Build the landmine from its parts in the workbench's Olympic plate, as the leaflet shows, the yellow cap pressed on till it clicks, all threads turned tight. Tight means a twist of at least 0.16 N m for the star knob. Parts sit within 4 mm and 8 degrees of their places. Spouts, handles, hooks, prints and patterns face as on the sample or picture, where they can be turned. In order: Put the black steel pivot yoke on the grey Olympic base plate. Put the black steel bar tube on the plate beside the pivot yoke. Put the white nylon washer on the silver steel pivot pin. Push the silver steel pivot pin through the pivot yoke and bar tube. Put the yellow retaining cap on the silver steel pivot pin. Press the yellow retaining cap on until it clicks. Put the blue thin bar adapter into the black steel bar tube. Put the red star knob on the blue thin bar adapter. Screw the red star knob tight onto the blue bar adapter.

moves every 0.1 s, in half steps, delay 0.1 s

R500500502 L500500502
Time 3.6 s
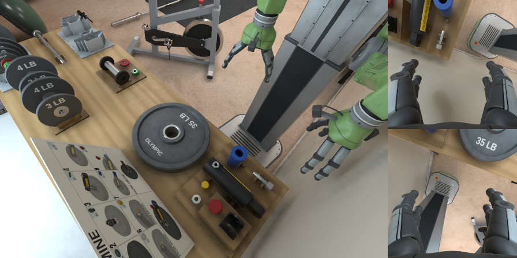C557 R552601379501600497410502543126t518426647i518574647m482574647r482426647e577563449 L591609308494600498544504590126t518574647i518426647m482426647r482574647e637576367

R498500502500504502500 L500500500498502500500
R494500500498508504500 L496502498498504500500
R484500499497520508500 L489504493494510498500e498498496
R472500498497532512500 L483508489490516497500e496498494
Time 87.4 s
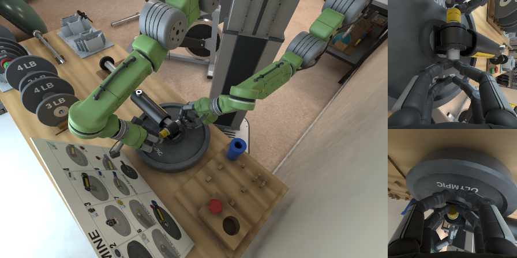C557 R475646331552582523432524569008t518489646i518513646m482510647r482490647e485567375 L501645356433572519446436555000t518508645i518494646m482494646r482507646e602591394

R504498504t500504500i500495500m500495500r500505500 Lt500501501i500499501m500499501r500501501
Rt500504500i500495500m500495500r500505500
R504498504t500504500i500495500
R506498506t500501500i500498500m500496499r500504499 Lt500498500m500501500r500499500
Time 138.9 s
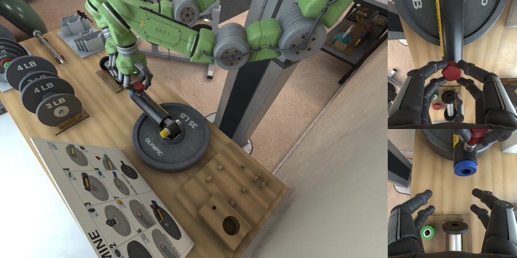C557 R442639406532585458430491429076t518454647i518546647m482546647r482454647e499589445 L457627378502600501413502451018t519517645i518483646m482483645r482517645e532578371

L502494500502614500500
L504494500502612500500
L504494500502594500500
L502494500500570500500
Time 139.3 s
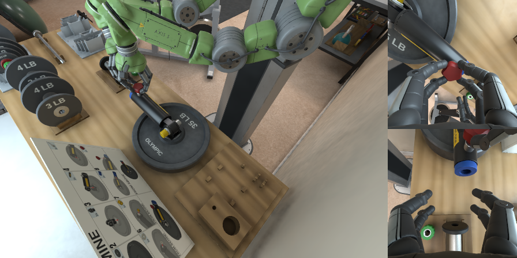C557 R442639406532585458430491429076t518454647i518546647m482546647r482454647e499589445 L457627378502600501404501528018t519517645i518483646m482483645r482517645e532581371

L502494500500540500500
Le494518500
hold
Le496510500
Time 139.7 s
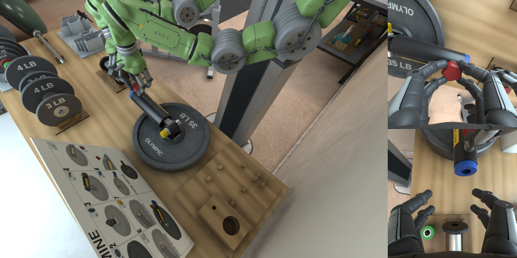C557 R442639406532585458430491429076t518454647i518546647m482546647r482454647e499589445 L457627377502600501414501551018t519517645i518483646m482483645r482517645e531582371

hold
hold
L502494500500504500500t499479490i501532483m501530485r501469484
L502494500500506500500t500492497i500513495m500512496r500487496
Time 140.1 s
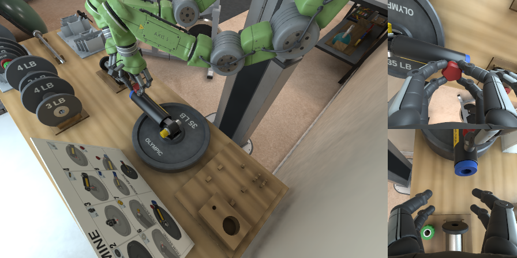C557 R442639406532585458430491429076t518454647i518546647m482546647r482454647e499589445 L457627377502600501414501550018t519517645i518483646m482483645r482517645e531583371

L502496500500500500500t500501500i500500501m500500501r500500501
L502496500498490500500t500501500i500499500m500499500r500501500
L504498500498472500500t500502499i500499499m500499499r500501499
L504500500498454500500t500502500i500499499m500499499r500502499
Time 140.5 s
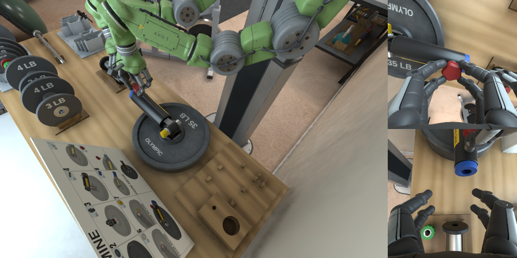C557 R442639406532585458430491429076t518454647i518546647m482546647r482454647e499589445 L457627377502600501412501548023t520519646i518480647m482480647r482519646e531582371

L504498500498424500500t500505500i500495499m500496499r500506499
L504498500498400500500t499507501i500492500m500494500r500509500
L504500502498388500500i500492500m500494500e502490500
L504500500498386498500i500496501m500496501r500504501
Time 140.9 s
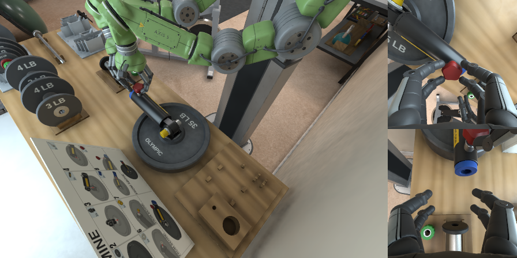C557 R442639406532585458430491429076t518454647i518546647m482546647r482454647e499589445 L457627377501600500400501493035t519525646i518474646m482475646r482525646e531580371

L504500500498386498500
L502498498498386500500i500501500
L502498500498386500500i500501500e502490500
L504498500498386500500
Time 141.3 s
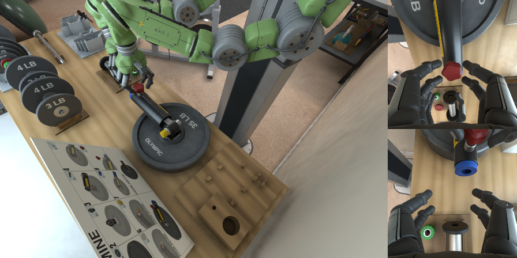C557 R442639406532585458430491429076t518454647i518546647m482546647r482454647e499589445 L457627378502600500436501423039t519527646i518472647m482472647r482528646e532578371

L504498500498386498500
L504500500498384498500
L502498500498384500500
L502500500498386500500
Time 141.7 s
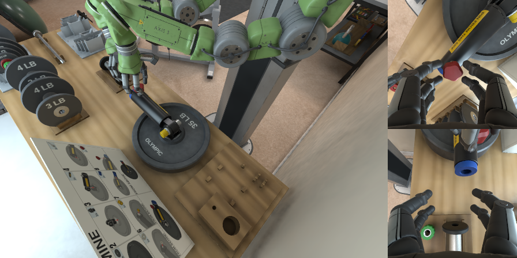C557 R442639406532585458430491429076t518454647i518546647m482546647r482454647e499589445 L457627378503600500511500401039t519527646i518472647m482472647r482528646e532574371

L502498500498386500500e498486500
L504498498498386500500
L504498500498386500500
L504500500498386498500
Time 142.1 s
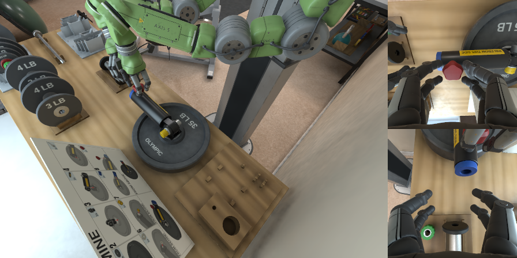C557 R442639406532585458430491429076t518454647i518546647m482546647r482454647e499589445 L457627378502600501579499439039t519527646i518472647m482472647r482528646e533571371

L502498500498384498500
L502498498498384500500e498488500
L502498500496386500500
L504498500498386500500
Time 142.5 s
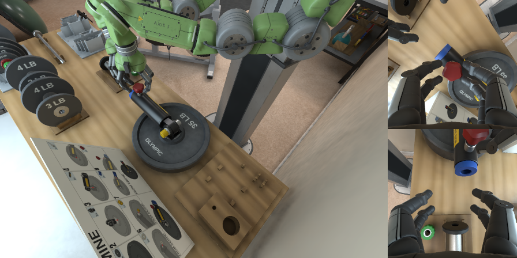C557 R442639406532585458430491429076t518454647i518546647m482546647r482454647e499589445 L457627377502600501599497516039t519527646i518472647m482472647r482528646e532568371

L502496500498386500500
L504498498498386500500
L504498500498386500500
L504500500498384500500e500488500
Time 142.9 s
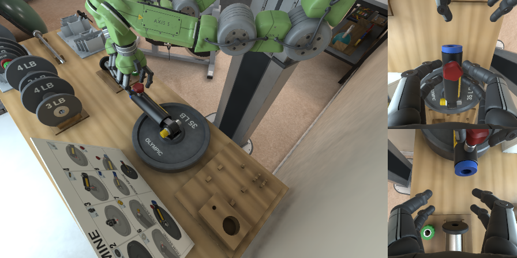C557 R442639406532585458430491429076t518454647i518546647m482546647r482454647e499589445 L457627378502600501557498582039t519527646i518472647m482472647r482528646e533564371

L502500500498386500500
L502498500498390498500t500498500i500503500m500503500r500498500
L502498500498408498500t500496500i500505500m500505500r500495500
L502498500498430500500t500496500i500505500m500505500
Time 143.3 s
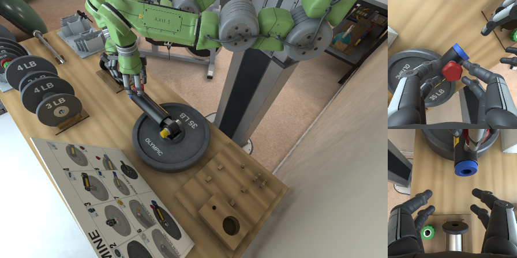C557 R442639406532585458430491429076t518454647i518546647m482546647r482454647e499589445 L457627378502600501483499598036t519526646i518474647m482473647r482527646e533560371

L504500500498458500500t500496500i500505500m500505500r500495500
L504498500498482500500t500496500i500505500m500505500r500495500
L504498500500498500500t500496500i500505500m500505500r500495500
L504498500500508500500t500496500i500505500m500505500r500495500
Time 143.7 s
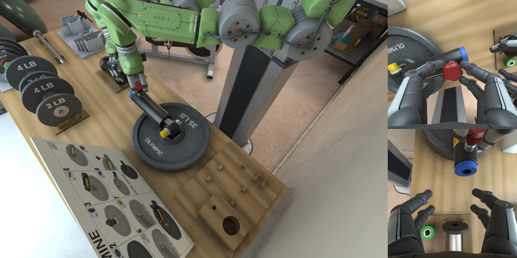C557 R442639406532585458430491429076t518454647i518546647m482546647r482454647e499589445 L457627378502600500458500591025t519520646i518480647m482479647r482521646e533559371

L502498500500528500500t500496500i500501500m500500499r500501500
L502498500502550502500t500496498i500509497m500508497r500492497
Re498498500 L502500500502578502500t500485494i500525489m500524490r500475490e500520498
L504498500502600502500t500476488i500538479m500537480r500463480
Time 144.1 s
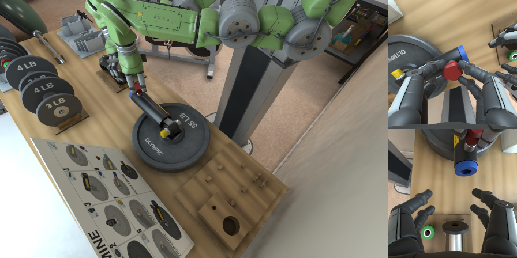C557 R442639406532585458430491429076t518454647i518546647m482546647r482454647e499588445 L457627378502600501481499598021t519518646i518481647m482481646r482519646e533561371

L502498500502612500500t499474486i500540476m500539477r500460477
R502498500 L502496500502614500500m500538478
L502496500502616500500i500538477
L502496500504614502500
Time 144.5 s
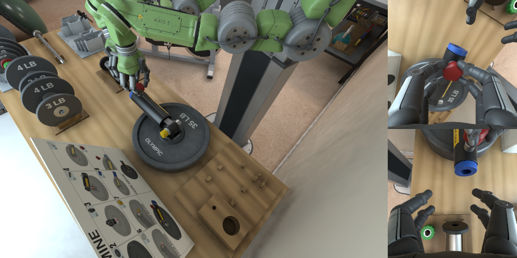C557 R442639406532585458430491429076t518454647i518546647m482546647r482454647e499588445 L457627378502600500555498583017t519516645i518483646m482483646r482518646e533565371

L504496500504614502500
L504496500504616502500
L504496500502616500500
L502496500502614500500
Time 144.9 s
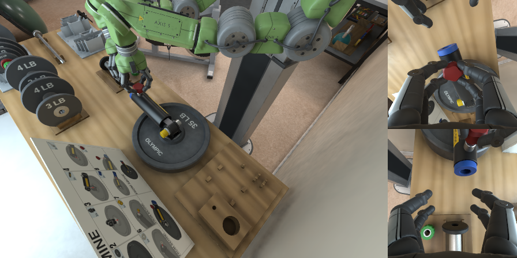C557 R442639406532585458430491429076t518454647i518546647m482546647r482454647e499588445 L457627378502600501599498517017t519516645i518483646m482483646r482518646e533568371

L502496500502614500500
L502496500504616500500
L502496500504616500500
L502496500504614500500
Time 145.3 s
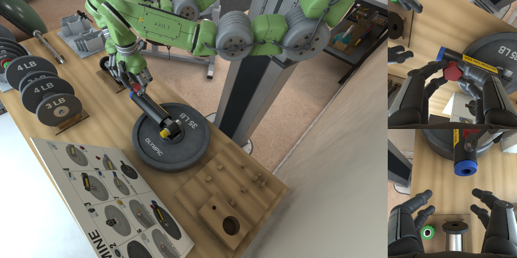C557 R442639406532585458430491429076t518454647i518546647m482546647r482454647e499588445 L457627378503600500580498441017t519516645i518483646m482483646r482518646e532571371

L502496500502614502500
L504496500502614500500
L504496500502616500500
L502496500502616500500
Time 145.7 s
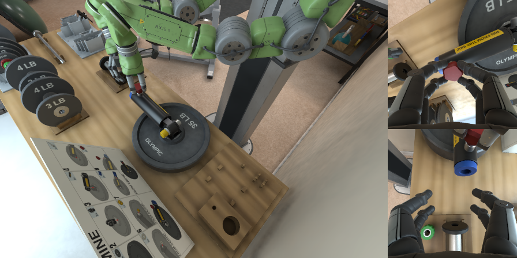C557 R442639406532585458430491429076t518454647i518546647m482546647r482454647e499588445 L457627378502600500513500401017t519516645i518483646m482483646r482518646e532574371

L502494500502616500500
L502494500502614500500
L502494500502614500500
L502494502502614500500
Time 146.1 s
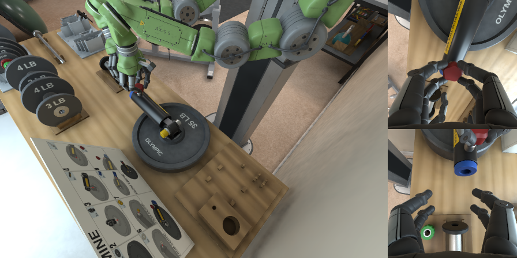C557 R442639406532585458430491429076t518454647i518546647m482546647r482454647e499588445 L457627377502600501437501422017t519516645i518483646m482483646r482518646e532577371

L502494502502616500500
L502494502502616500500
L502494500500616500500
L502494500500610502500
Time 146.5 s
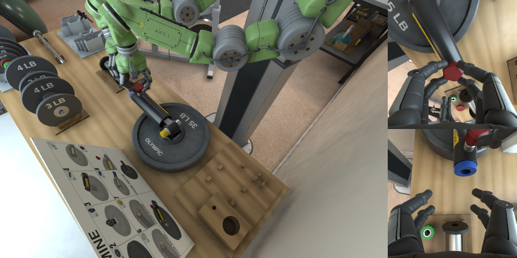C557 R442639406532585458430491429076t518454647i518546647m482546647r482454647e499588445 L457627378502600501400502492017t519516645i518483646m482483646r482518646e532580371

L502494500500592502500
L502494500500568500500
L502494500500538500500
hold
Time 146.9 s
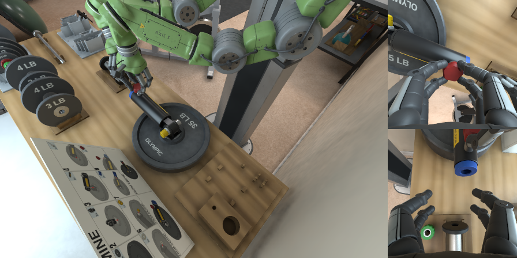C557 R442639406532585458430491429076t518454647i518546647m482546647r482454647e499588445 L457627378502600501413501549017t519516645i518483646m482483646r482518646e531581371

hold
hold
L502494500500504500500t499487495i500522491m500520492r500478491
L502496500t500499500i500501500m500501500r500499500
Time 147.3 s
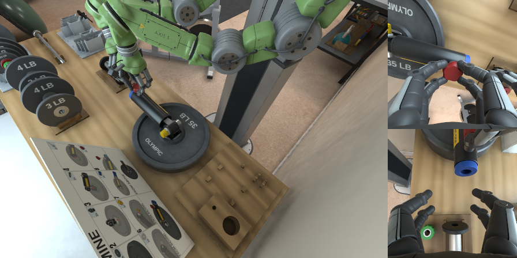C557 R442639406532585458430491429076t518454647i518546647m482546647r482454647e499588445 L457627378502600501414501552017t519516645i518483646m482483646r482518646e531581371

L504496500500500500500t500501500i500499500m500499500r500501500
L504498502498490500500t500501500r500501500
L504500500498472500500t500502499i500499499m500499499r500501499
L504500500500452500500t500502499i500498499m500499499r500502499
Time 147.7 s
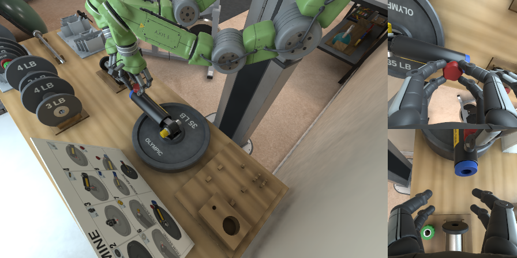C557 R442639406532585458430491429076t518454647i518546647m482546647r482454647e499588445 L457627378501600500411501545023t519519646i518480647m482479647r482520646e531581371

L504498500500424500500t499508500i500492500m500493500r500508500
L504500500498402498500t499508501i500491500m500492500
L502500500498390498500t499505501i500494500m500494500r500505501
L504500500498386498500i500498500m500498500
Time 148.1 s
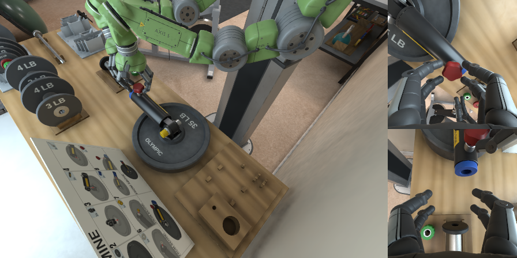C557 R442639406532585458430491429076t518454647i518546647m482546647r482454647e499588445 L457627378502600501401502484039t518527646i518472646m482472646r482527646e532578371

L504498500498384500500
L504498500496386500500
L502498500496386500500
L502500500498386498500
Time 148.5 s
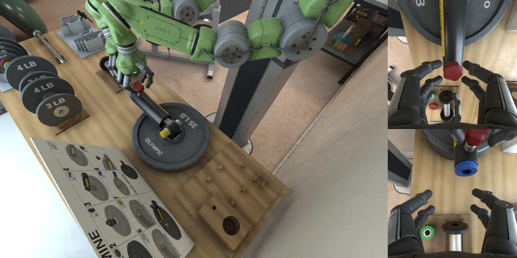C557 R442639406532585458430491429076t518454647i518546647m482546647r482454647e499588445 L457627378502600500443501417039t518527646i518472646m482472646r482528647e532575372

L502498498498384500500
L504498498498386500500e500488498
L504498500498386500500
L504498500498386500500
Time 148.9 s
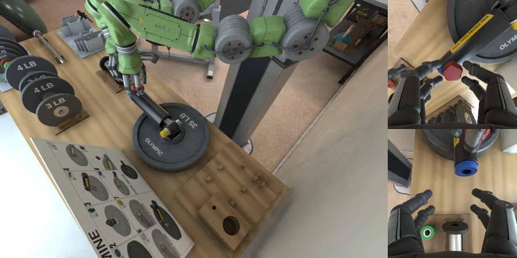C557 R442639406532585458430491429076t518454647i518546647m482546647r482454647e499588445 L457627378502600500521500402039t518527646i518472646m482472646r482528647e532572371

L502498500498384500500
L502498500498384500500
L502498500498386500500
L504500500498386500500
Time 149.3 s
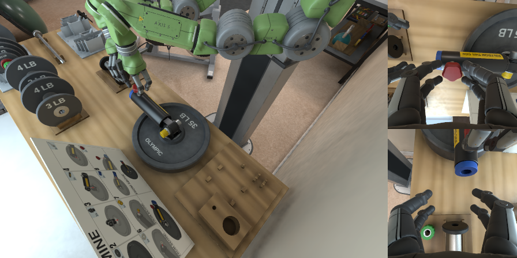C557 R442639406532585458430491429076t518454647i518546647m482546647r482454647e499588445 L457627378502600500585498447039t518527646i518472646m482472646r482528647e533568371

L504500500498386500500e498488498
L504498500498386500500
L502498500498384500500
L502498500498384500500
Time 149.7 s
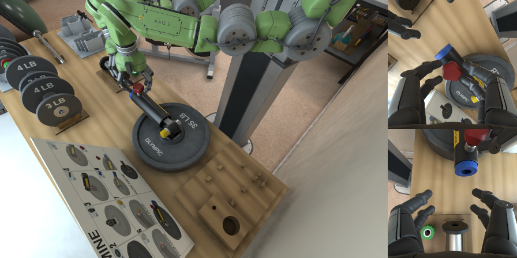C557 R442639406532585458430491429076t518454647i518546647m482546647r482454647e499588445 L457627378502600501597498525039t518527646i518472646m482472646r482528647e533564371

L502498498498386500500
L504498498498386500500e498490498
L504498500498386500500e500502500
L504498500498386500500
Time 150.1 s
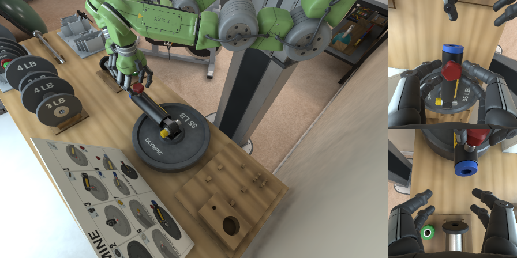C557 R442639406532585458430491429076t518454647i518546647m482546647r482454647e499588445 L457627378502600501548498587039t518527646i518472646m482472646r482528647e533562371

L502498500498386500500e498500500
L502498500498388500500t500498500i500502500m500502500r500497500
L502498500498408500500t500496500i500505500m500504500r500495500
L504498500498432500500t500496500m500504500r500495500e498494500
